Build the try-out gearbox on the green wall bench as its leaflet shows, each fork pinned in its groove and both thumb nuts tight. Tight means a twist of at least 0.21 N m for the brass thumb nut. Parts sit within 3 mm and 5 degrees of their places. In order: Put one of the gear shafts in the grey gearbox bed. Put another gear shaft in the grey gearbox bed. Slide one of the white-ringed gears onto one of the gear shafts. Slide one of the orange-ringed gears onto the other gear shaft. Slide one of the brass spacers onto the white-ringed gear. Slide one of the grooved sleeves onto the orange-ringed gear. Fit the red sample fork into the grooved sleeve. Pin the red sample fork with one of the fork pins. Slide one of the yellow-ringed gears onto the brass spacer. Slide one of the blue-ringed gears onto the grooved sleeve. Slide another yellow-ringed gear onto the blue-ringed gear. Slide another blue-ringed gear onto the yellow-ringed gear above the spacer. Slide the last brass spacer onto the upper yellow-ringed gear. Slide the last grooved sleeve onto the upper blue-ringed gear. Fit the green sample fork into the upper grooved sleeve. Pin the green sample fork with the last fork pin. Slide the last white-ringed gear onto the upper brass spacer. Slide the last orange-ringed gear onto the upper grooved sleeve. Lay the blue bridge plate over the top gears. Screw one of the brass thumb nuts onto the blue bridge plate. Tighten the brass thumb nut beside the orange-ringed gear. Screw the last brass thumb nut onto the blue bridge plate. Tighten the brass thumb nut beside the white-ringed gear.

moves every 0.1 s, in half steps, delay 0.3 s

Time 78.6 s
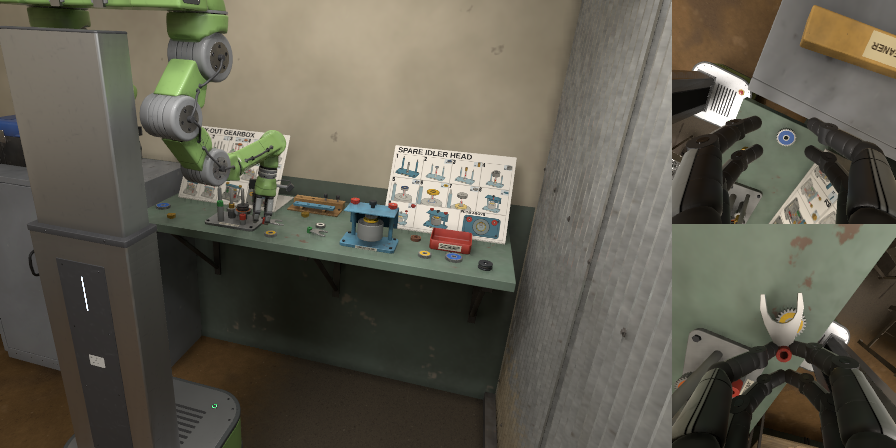C522 R445641607485599497521500402008t518488645i518512645m482506645r482496645e421578539 L322612657500600500485500599049t518533646i518467646m482468646r482533646e326571583

R500490498498490504500
R500484500499482508500
R500498498500500500500
hold
hold
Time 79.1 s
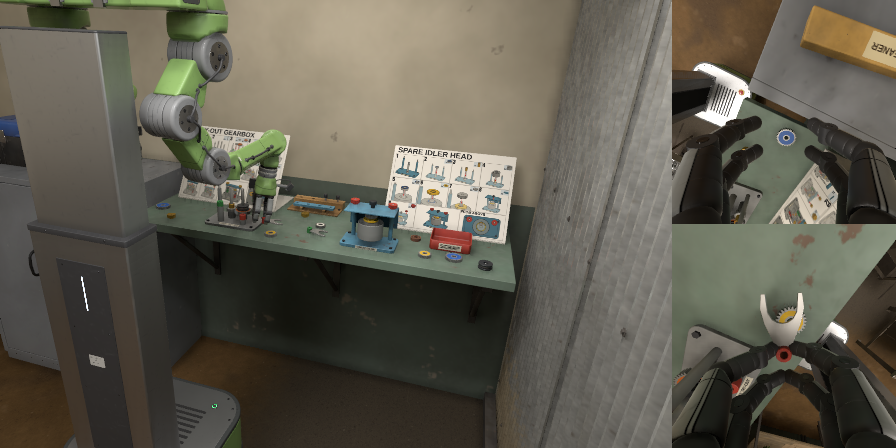C522 R444641607484599496523500403008t518488645i518512645m482506645r482496645e421578540 L322612657500600500485500599049t518533646i518467646m482468646r482533646e326571583

hold
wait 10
R501500508502494500500
R502500516502488500500
R498498518500482502500
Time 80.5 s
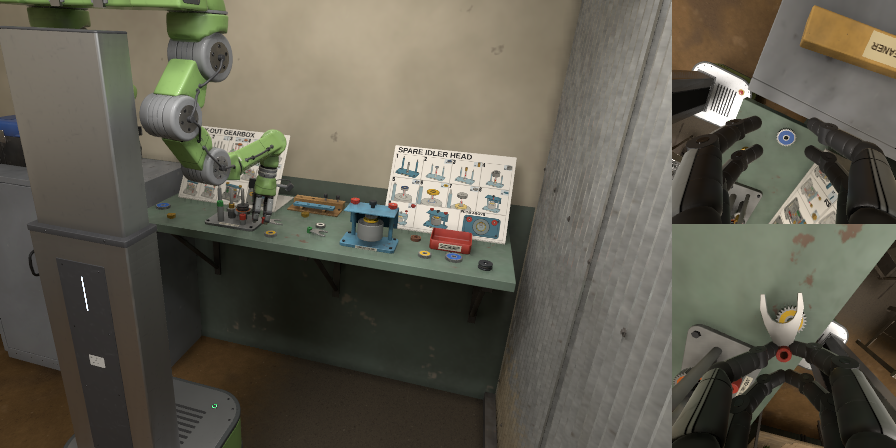C522 R444641607484599496524500403008t518488645i518512645m482506645r482496645e421578540 L322612657500600500485500599049t518533646i518467646m482468646r482533646e326571583

R494496515498478504500
R491494509497478506500
R490494501497480508500
R492494497497484506500
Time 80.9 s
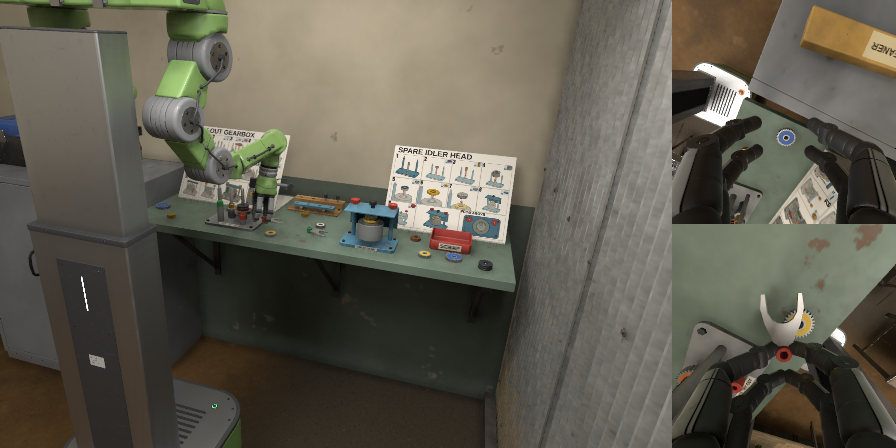C522 R444641610484599495531500405008t518488645i518512645m482506645r482496645e422578543 L322612657500600500485500599049t518533646i518467646m482468646r482533646e326571583

R492494497497486506500
R488492497497482508500
R483490496495476509500
R467480492495474509500
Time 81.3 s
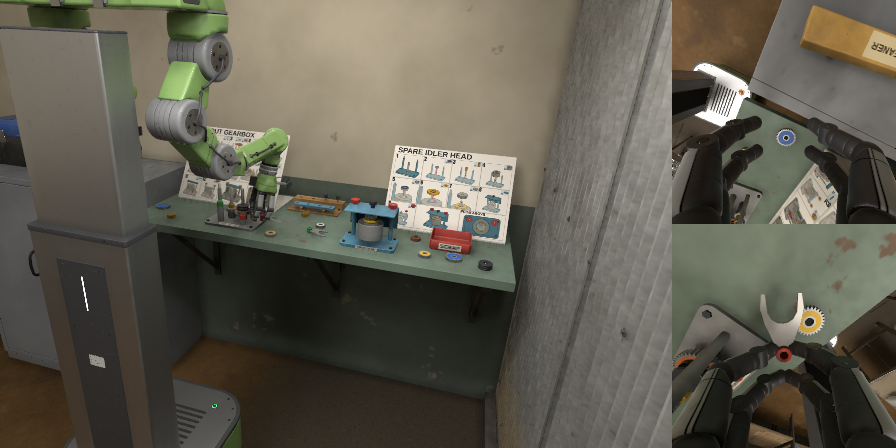C522 R442640611480597490545500411008t518488645i518512645m482506645r482496645e424576547 L322612657500600500485500599049t518533646i518467646m482468646r482533646e326571583

R448470486495474507500
R436468485495476505500
R430472486495478505500
R424478489496482504500
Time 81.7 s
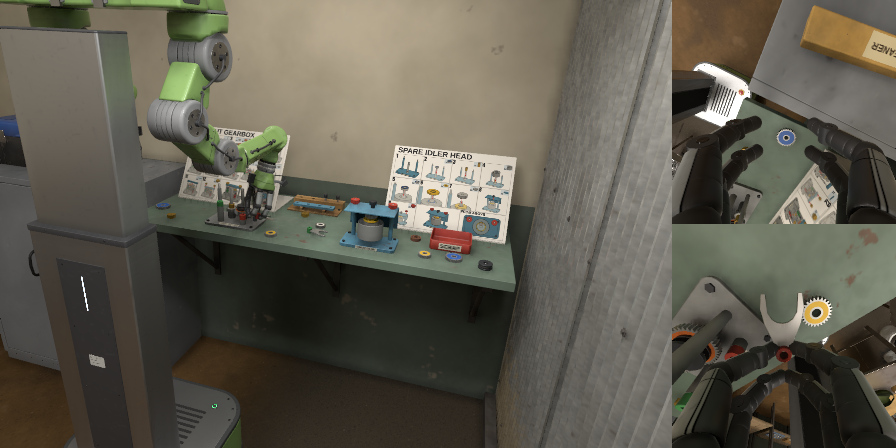C522 R436636610476595482561500421008t518488645i518512645m482506645r482496645e424573548 L322612657500600500485500599049t518533646i518467646m482468646r482533646e326571583

R418482492498484502500
R421486493500486502500
R429488494500488502500
R447490496500492502500
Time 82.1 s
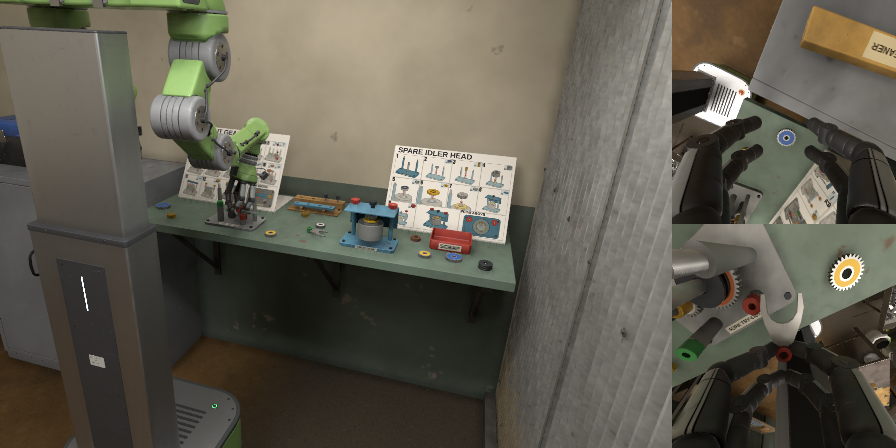C522 R420631607477594475573500432008t518488645i518512645m482506645r482496645e422571546 L322612657500600500485500599049t518533646i518467646m482468646r482533646e326571583

R468494498500496502500
R486498498
hold
hold
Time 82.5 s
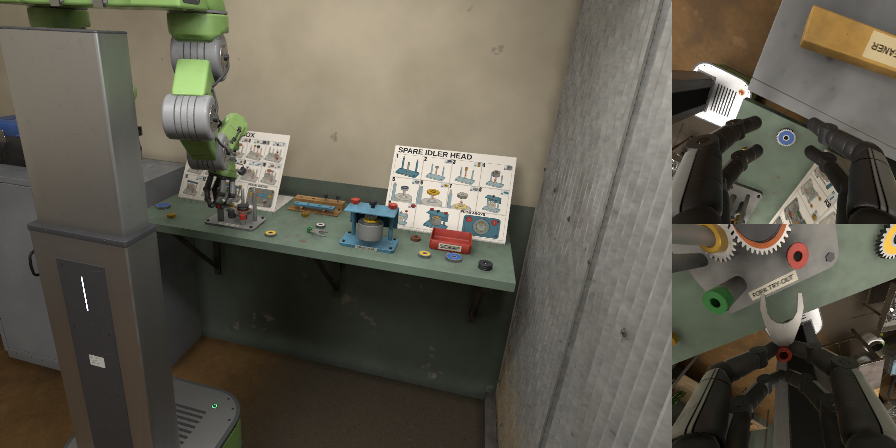C522 R407629606479594473578500438008t518488645i518512645m482506645r482496645e421571546 L322612657500600500485500599049t518533646i518467646m482468646r482533646e326571583

hold
hold
hold
hold
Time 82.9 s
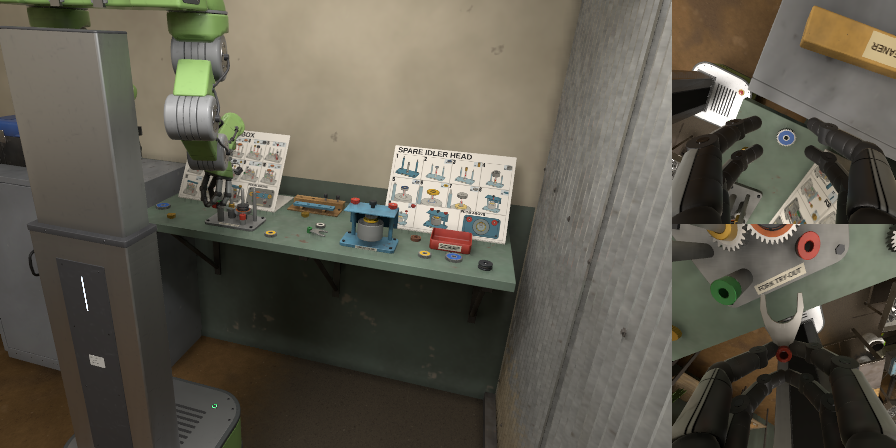C522 R406629606479594473579500438008t518488645i518512645m482506645r482496645e421571546 L322612657500600500485500599049t518533646i518467646m482468646r482533646e326571583

hold
B501497500
B504488500
R504500498 B509476501
B514465501
B517455501
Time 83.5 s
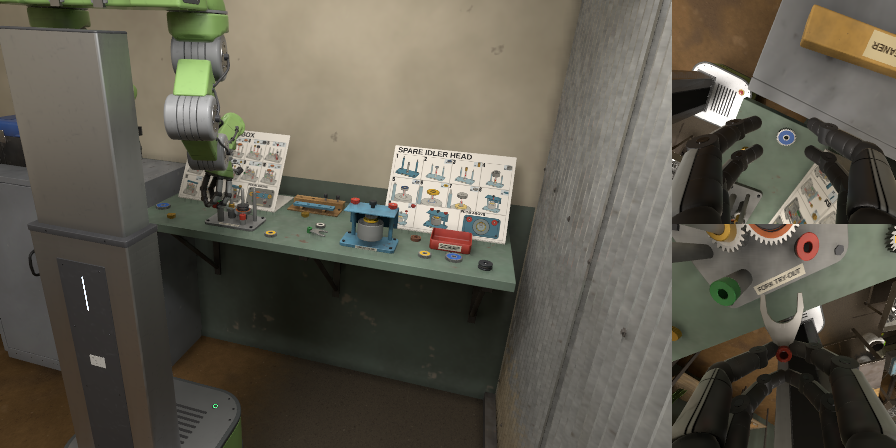C522 R407628606479594473579500438008t518488645i518512645m482506645r482496645e424571546 L323612657501600500485500599049t518533646i518467646m482468646r482533646e328571583

B519448501
B521445501
B521444501
B520447501
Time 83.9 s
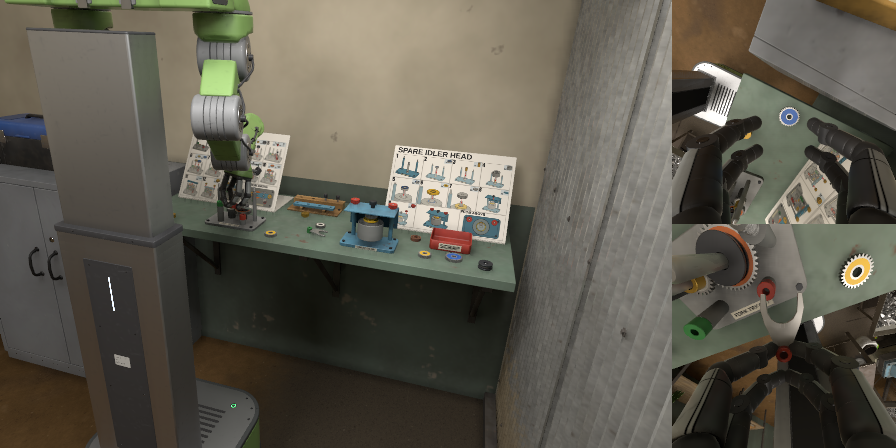C522 R428629608479594473579500438008t518488645i518512645m482506645r482496645e444571547 L345612658500600500485500599049t518533646i518467646m482468646r482533646e349571584

B518452501
B515460500
B511470500
B507481500
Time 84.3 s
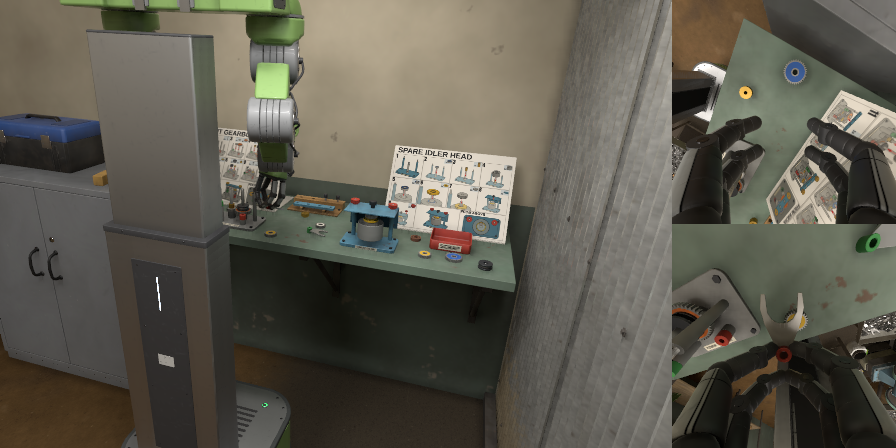C522 R454629610479594473579500439008t518488645i518512645m482506645r482496645e469571550 L370612660500600500485500599049t518533646i518467646m482468646r482533646e374571586

hold
hold
hold
hold
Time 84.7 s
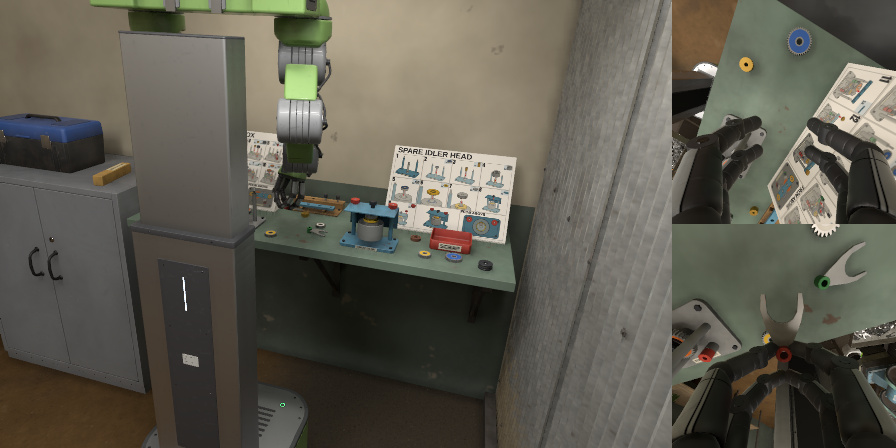C522 R464629610478594473579501439008t518488645i518512645m482506645r482496645e479571550 L381612660500600500485500599049t518533646i518467646m482468646r482533646e384571587

hold
hold
hold
hold
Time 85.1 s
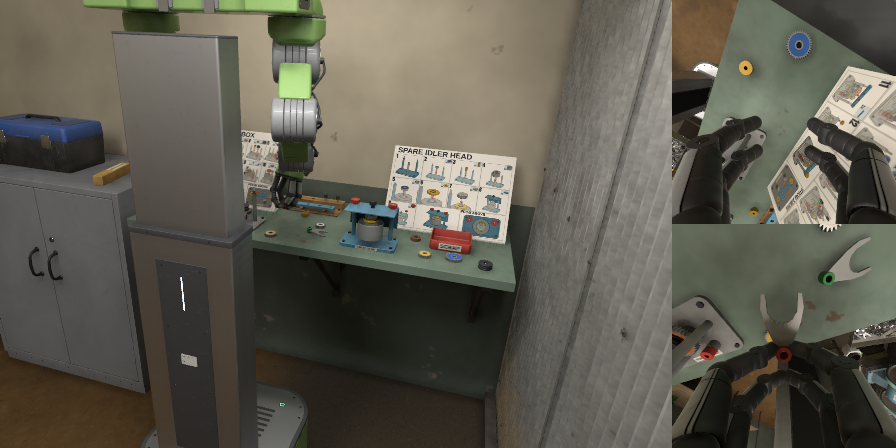C522 R462629611479594473579500439008t518488645i518512645m482506645r482496645e479571550 L378612660501600500485500599049t518533646i518467646m482468646r482533646e383571587

hold
hold
R492500497502496498500
R485504496502490498500
